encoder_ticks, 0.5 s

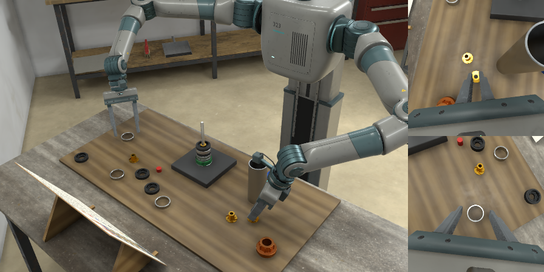R joints 98 67 -119 96 -76 47 -33, 619 -417 946, 23 32 -92, 82 -58 0, 77. L joints 82 47 -96 90 -82 59 -36, 671 230 944, 10 -38 -92, -96 -26 0, 18. Torso joints 788. Base. Camera 1461 748 1913, -60 -54 -58, -65 76 -4
3159,2805,694,3146,1178,2588,1674,77,2979,2587,960,3076,1113,2720,1639,18,788,0,0,2048

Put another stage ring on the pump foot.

3159,2805,693,3145,1178,2587,1673,77,3060,2534,977,3149,1096,2769,1820,9,788,0,0,2048
